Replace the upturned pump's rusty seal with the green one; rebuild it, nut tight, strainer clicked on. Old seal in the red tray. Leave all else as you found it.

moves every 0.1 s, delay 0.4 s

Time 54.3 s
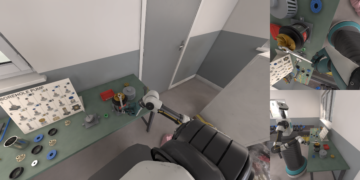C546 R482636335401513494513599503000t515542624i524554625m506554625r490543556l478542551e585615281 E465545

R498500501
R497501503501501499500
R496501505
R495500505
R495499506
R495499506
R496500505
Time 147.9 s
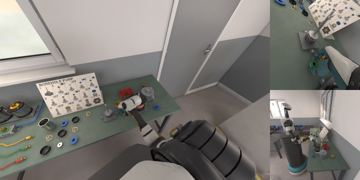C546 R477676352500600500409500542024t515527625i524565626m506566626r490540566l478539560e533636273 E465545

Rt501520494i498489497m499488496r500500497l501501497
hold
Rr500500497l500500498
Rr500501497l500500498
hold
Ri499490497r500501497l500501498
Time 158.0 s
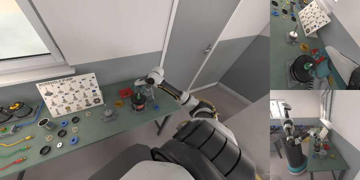C546 R510631370500600500409500542044t515517624i524576625m507576625r490541566l479539560e585600303 E465545

R452526513506502508500
R449529502502501507500i501505501m500505502r500500502
R448529495497500505500t500496500
R449529489494498502500
R452529486493497499500
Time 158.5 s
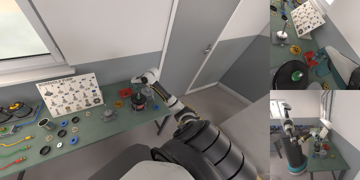C546 R500634382492599512411487545020t515532622i523567624m506568623r490540564l478539558e566615303 E465545

R457531485494497495500
R464531486495497491500
R476527490497498490500
R487520494498499491500
R494512497499500494500
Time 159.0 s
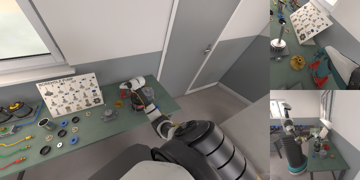C546 R473652380486599505411485544036t515522624i524572625m506572625r490540566l478539559e531627298 E465545

R498505498500500497500
hold
R500499499
R499498499
hold
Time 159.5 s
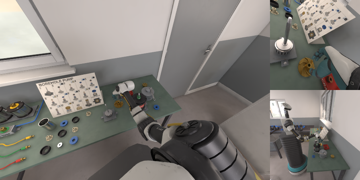C546 R464663376499600499409500542036t515522624i524572625m506572625r490540566l478539559e518626296 E465545

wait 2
R499507500
R498517500
R498521500
R498518500
R499511500
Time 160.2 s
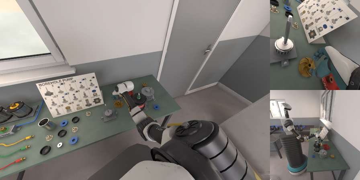C546 R464664377500600500409500542036t515522624i524572625m506572625r490540566l478539559e518626296 E465545

R500506499
hold
R500500498
hold
Rt500512500i500488500m500488500
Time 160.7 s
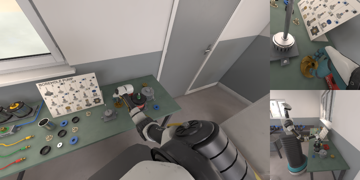C546 R463673377500600500409500542036t515522624i524572625m506572625r490540566l478539559e517626296 E465545

hold
Rt500511500i500489500m500489500
Rt501502499i499501499m500501499r500500499
Rt502509496i499499498m500499497r500500497l501500498
Rt502517493i498495497m499495495
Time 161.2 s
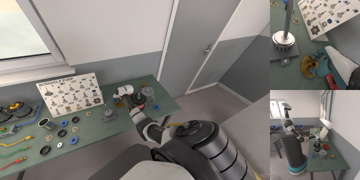C546 R463673377500600500409500542024t515527624i524566626m506566626r490540566l478539559e517626296 E465545

Rt502517494m499493496r500500497l501500497
Rt501513496i499492498m500492497r500500497
Rt500509498i499493499m500493499r500500497l501500498
Rr500500497l500500498
Rt500511497i499494498m500494498r500500497l500500498
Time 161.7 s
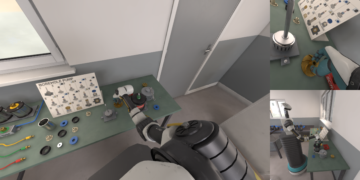C546 R463674377500600500409500542016t515532623i523563625m506564624r490540564l479539558e517626296 E465545

Rl500500498
Rt500514496i500494498m500493497r500501497l500501498
hold
hold
Rr499501499l500501499
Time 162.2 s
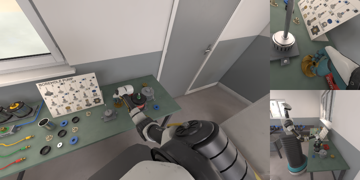C546 R463673377500600500409500542016t515531624i523562625m506562625r490540559l479539554e517626296 E465545

R500497499
hold
Rr500502499l500501499
hold
R500497498
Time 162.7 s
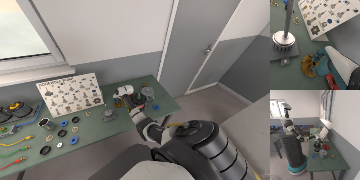C546 R463673377500600500409500542016t514531624i524561625m506563625r490541557l478541552e517626296 E465545

R500496498
R500488499
R501478500500500501500
R506465504501502505500
R514458507501503509500t502514496
R525455512502504510500t502516495i498493498m500491497
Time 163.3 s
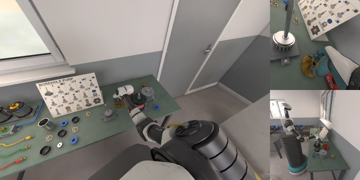C546 R464673377500600500409500542016t514531624i524561625m506563625r490543556l478542551e517626296 E465545

R532458515503504509500t502518494i498492497m499490496
R536459516504503506500t502519494i498491498
R537461514504502504500i499491497
R538460509505501501500
R538461503506500499500
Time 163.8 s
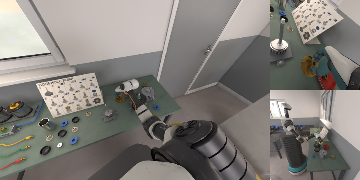C546 R470656381489599502412489546016t514531624i524561625m507563625r490543556l478542551e526626298 E465545

R538460496504499498500
R538462488501498496500
R536466480497497495500
R533471474494497493500
R528480472492497493500
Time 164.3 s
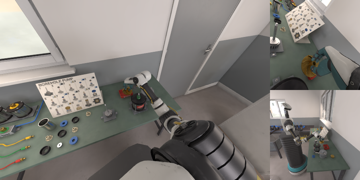C546 R491635386486598512413482546015t514532624i524561625m505563625r490543556l478542551e555619305 E465545

R522488474493498493500
R514496480495498494500
R508501487497499496500
R504502493498499498500
R502501496
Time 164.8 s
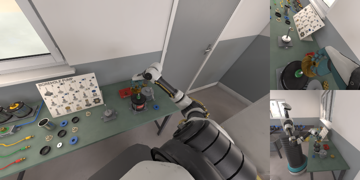C546 R506624375495600504410494543015t514532624i524561625m505563625r490543556l478542551e577605307 E465545

hold
hold
hold
hold
hold
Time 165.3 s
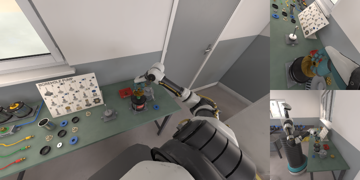C546 R510625370500600500409500542015t514532624i524561625m505563625r490543556l478542551e585597306 E465545

R499498500
hold
hold
hold
R499501498
R500505497
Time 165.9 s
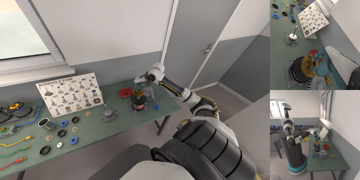C546 R510625370500600500409500542015t514532624i524561625m505563625r490543556l478542551e586597306 E465545

R500508497
R500508498
R499506499
R498503499
hold
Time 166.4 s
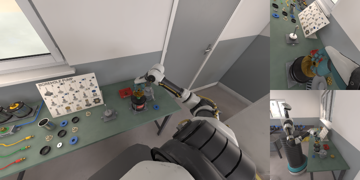C546 R510628370500600499409500542015t514532624i524561625m505563625r490543556l478542551e586598305 E465545

hold
hold
R500504499
R500511499
R499515499
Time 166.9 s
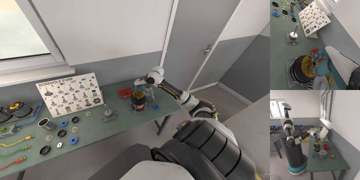C546 R510630370500600499409500542015t514532624i524561625m505563625r490543556l478542551e585600304 E465545

R499513499
R499508499
R499503499
hold
R499500499t501514495i498494498m500492496
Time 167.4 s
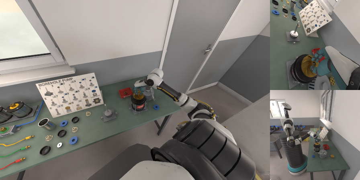C546 R510635370500600499409500542015t514532624i524561625m505563625r490543556l478542551e583603302 E465545

Rt500505499i499498500m500497499
Rt500499500i500501500m500501500
Rt500497500i501503500m500503500
Rt500496500i501505500m500505500
Rt501490500i500511500m500511500r500498504l501498503
Rt501492500m500508500r500499504l500499503
Rm501505500r500498507l500499504
Rr500500504l500499502
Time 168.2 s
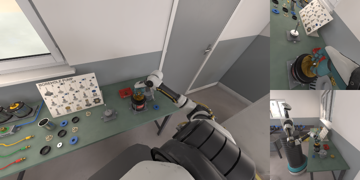C546 R510637370500600500409500542020t514529624i524563625m505565625r490543556l478542551e583605301 E465545

Rr500500503l501498504
Rr500500502
Rr500500502l501499503
Rr500500502
hold
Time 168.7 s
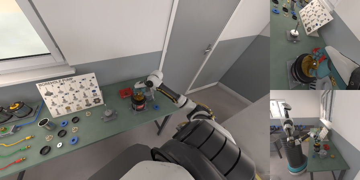C546 R510637370500600500409500542038t515520624i524573625m506574625r490541563l478540555e583605301 E465545

Rr500499501l500501501
hold
R499495499
R499488499
R499481499
R499477499
R499478499
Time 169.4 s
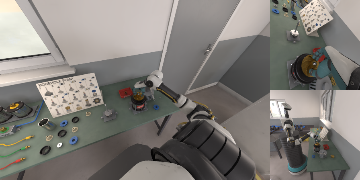C546 R510637370500600500409500542038t515520624i524573625m506574625r490540566l479539559e583605301 E465545

R499483500
R499488500
R499493499
R499496499
hold
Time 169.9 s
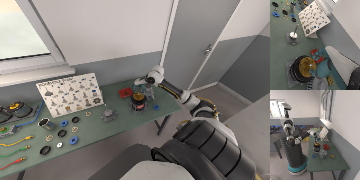C546 R510628370500600500409500542038t515520624i524573625m506574625r490540566l479539560e585599304 E465545

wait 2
Rt500499501i499502501m500499500
Rt500493502i498510503m499491496
Rt500481502i495521502m499478480
Rt501474499i495526498m499472461
Rt501476497i494521496m500481457
Ri498512497m500495475
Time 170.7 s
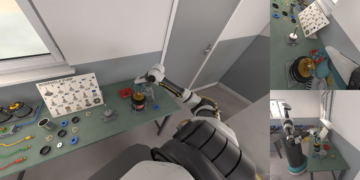C546 R510626370500600500409500542039t514520624i524574625m506574625r490540566l479539560e586597305 E465545

Ri497504498m501498491
Rm501500496
hold
hold
hold
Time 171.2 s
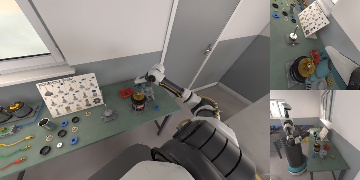C546 R510626370500600500409500542070t515490624i517605624m505544578r490540566l479539560e586597305 E465545

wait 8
R506502505500500499500t500511501i500490502
R514507511499500498500t500516500i500481496
R525512519497501497500t500515498i500483494
R534516524497502497500t500511493i501484484
R541518526497502498500t500513485i501488487
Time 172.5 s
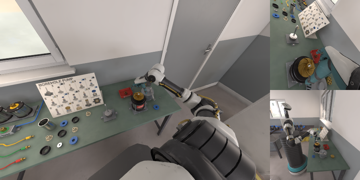C546 R511627370500600500409500542068t515490624i515603624m506544574r490540566l479539560e587596305 E465545

R543519525497502499500t500510486i501490492
R544519524497502500500t501511490i501491498
R545519523498502500500t501511496i501495500
R547520521499502500500i501495500
R547522518500503500500t500502499i500499499
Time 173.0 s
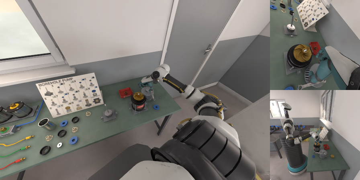C546 R526634380503600494410505544032t516513613i516576609m506544574r490540566l479539560e589592306 E465545

R547524514501504502500t500500499i501495498m500500498r500500499l500500499
R545526511501504503500t501500500i500497500m499500500r500500501l500499500
R542531508502504503500t501503500m500500501r500500501
R534536506504504503500t501504500m500500501
R521539503505502501500t500504499i501496499m500500499r500500499l500501499
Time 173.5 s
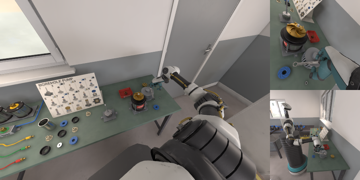C546 R550646391502600491412506547017t517524606i517568607m506544574r490540566l479539560e588590308 E465545

R508536501505499498500t500502500i500499500m500500501r500500499l500501500
R499529500504498497500t500503499i501496498m500500499r500500499l501500499
R496520499503498497500t500500501i500502500m500500501r500500501l501500501
R497510498
R498504498
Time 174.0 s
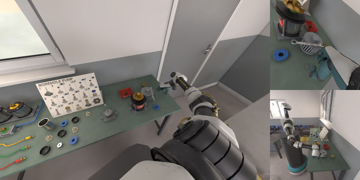C546 R567666395497600497414499551010t518528606i518564607m506543574r490540566l478539559e582596309 E465545

hold
R499499498r500500499
hold
hold
hold
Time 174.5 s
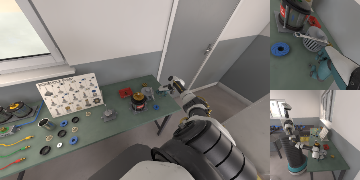C546 R567672395500600500413500550011t518529607i518566607m506543575r490540567l479539560e578600310 E465545

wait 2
R500497498
hold
R499497498
hold
R499497498
hold
R500498498500501500500
R500499498500505500500
R500499498500510499500
R500500498500514499500
R499500498501517500500
